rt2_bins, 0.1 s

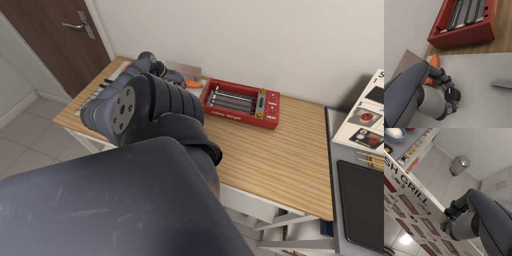R 416 -375 334, -16 14 -98, 73 -65 -21, 0, tips 15 39 124, 21 54 125, 4 50 126, -13 46 121, -27 50 109. L 188 690 31, 0 0 -100, -100 -8 0, 25, tips 15 -25 124, 24 -65 125, 7 -65 125, -10 -40 61, -21 -39 55. Base. Head 73 56. Camera 72 68 646, 17 53 -83, 95 -30 0

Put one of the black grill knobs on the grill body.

0 128 128 128 128 128 128 255 128 128 128 128 128 128 128 128 128 128 128 128 128 128 128 128 128 134 128 128 128 228 128 128 128 128 129 128 128 128 128 128 128 126 128 128 128 128 128 128 128 128
